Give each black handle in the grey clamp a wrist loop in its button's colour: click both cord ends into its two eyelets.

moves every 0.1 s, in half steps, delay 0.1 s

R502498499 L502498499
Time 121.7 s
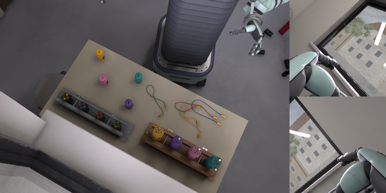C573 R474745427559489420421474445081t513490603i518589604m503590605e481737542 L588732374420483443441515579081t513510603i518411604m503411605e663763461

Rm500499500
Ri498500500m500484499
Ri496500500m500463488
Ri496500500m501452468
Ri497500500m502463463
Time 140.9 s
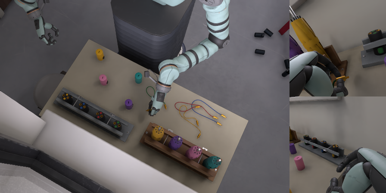C573 R411789403569571484477501403007t514525590i515554591m505537562e394753505 L510813331465590474500528596000t515470590i516453592m505463556e586792408

L472478490490524473500
L471478488490524473500e488486443
L472478485490524473500e487482441
L471476484490524473500e484482445
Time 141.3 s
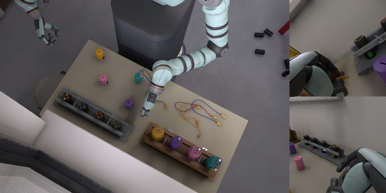C573 R411789403569571484477501403007t514525590i515554591m505537562e394753505 L503809329480594471524533591000t515470590i516453592m505463556e583790396

L471476484490524473500e483480446
L471476484491524475500
L472476481491524475500
L472476481489524474500
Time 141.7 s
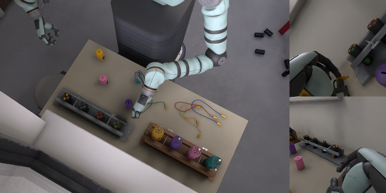C573 R411789403569571484477501403007t514525590i515554591m505537562e394752505 L497804324494594467547532582000t515470590i516453592m505463556e579786384

L472478481489524474500
L471478479490524473500
L471478479490524473500
L472480481490522473500
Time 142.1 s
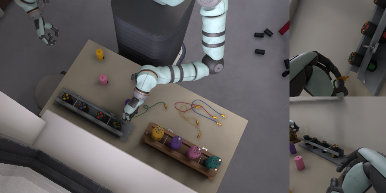C573 R411789403569571484477501403007t514525590i515554591m505537562e394752505 L490800319507591459568526569000t515470590i516453592m505463556e574780373

L473482483490522473500
L473484483490524473500
L474490485490524473500
L476496485492522472500i500503498
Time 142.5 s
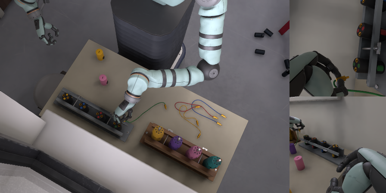C573 R411789403569571484477501403007t514525590i515554591m505537562e394752505 L484796315517585450583515554000t515470590i516453592m505463556e567774365

L481506490492522472500
L487514493491522475500
L495508498495514487500e492484486
L501500502500504496500
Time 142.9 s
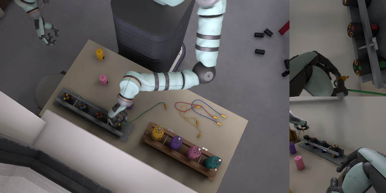C573 R411789403569571484477501403007t514525590i515554591m505537562e394752505 L479798312525576441593499538000t515470590i516453592m505463556e562769360

L503498501
hold
hold
hold
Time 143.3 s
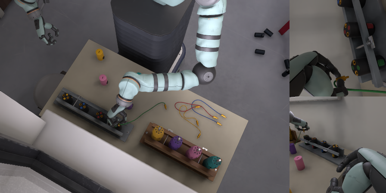C573 R411789403569571484477501403007t514525590i515554591m505537562e394752505 L479798312526576440593497536000t515470590i516453592m505463556e562767359

hold
hold
hold
L500508504489500501500
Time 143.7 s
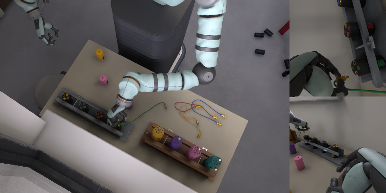C573 R411789403569571484477501403007t514525590i515554591m505537562e394752505 L479798312526576440593497536000t515470590i516453592m505463556e562767359

L498518510483500502500
L499516507488500502500
L502512504496498500500
L503508501500486500500
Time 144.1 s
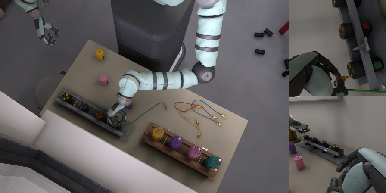C573 R411789403569571484477501403007t514525590i515554591m505537562e394752505 L478801313525571434593501537000t515470590i516453592m505463556e562770361

L502504499500474500500
L502502499500470500500
L501502502500472500500
L501500502500482500500t501496498i501504498
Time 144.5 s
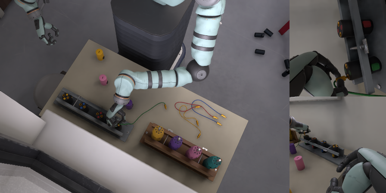C573 R411789403569571484477501403007t514525590i515554591m505537562e394752505 L479803313535571439586501551000t515470590i516453592m505463556e556773365

Lm500500499
L504498500t501495498i501505498
Lm500499498
Lt501493497i501507496
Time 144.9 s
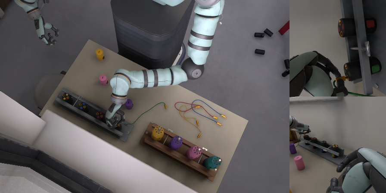C573 R411789403569571484477501403007t514525590i515554591m505537562e394752505 L479803313540571442582501558000t515470590i516453592m505463555e553775366

L503500501t502488493i502512492m501500500
L504502500498502501500t503481488i504518487
L504504500500514500500t503480487i504519486m501500500
L505508502500526500500m500500499
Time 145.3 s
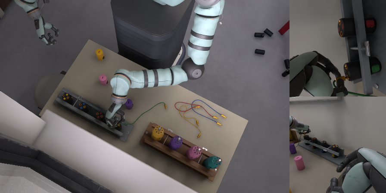C573 R411789403569571484477501403007t514525590i515554591m505537562e394752505 L479803313540571442582501557000t515470590i516453592m506463554e553775366

L506510503500530500500
L508510502502530499500e542478477
L508512502502520499500
L507512501
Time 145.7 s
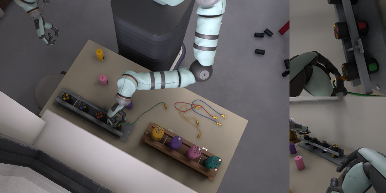C573 R411789403569571484477501403007t514525590i515554591m505537562e394752505 L479804313527571434592501539000t514469590i515453592m506463553e561771362

L507510501
L507512501
hold
hold
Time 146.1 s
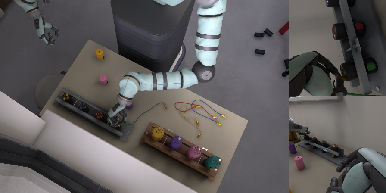C573 R411789403569571484477501403007t514525590i515554591m505537562e394752505 L479805313525571434593501536000t514469590i515453592m506463553e562771362

L505506502499500503500
L503500501499500507500t503485491i504516490
Lt501495497i501506497
Lt500501500i500499500
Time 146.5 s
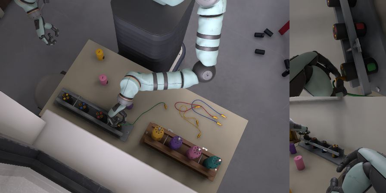C573 R411789403569571484477501403007t514525590i515554591m505537562e394753505 L479805313523571434593504537000t514469590i515453592m506463553e563771362

L503500501498500501500
Lt500502500i500497500
Lt500503500
Lt500506501i499494500m500500501
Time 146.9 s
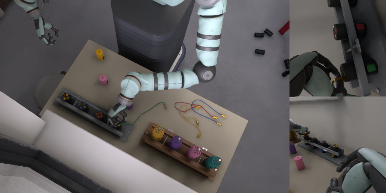C573 R411789403569571484477501403007t514525590i515554591m505537562e394752505 L479805313522571433593505537000t514470590i515451592m506463553e563771362

Lt500504500m500501505
Lt501503500m500500505
Lm500500505
Li500500499m499500505
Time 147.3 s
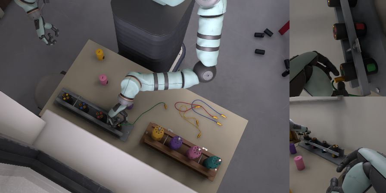C573 R411789403569571484477501403007t514525590i515554591m505537562e394752505 L479805313522571433593505537007t514475591i514446592m506463557e563771362

hold
hold
hold
L503482501
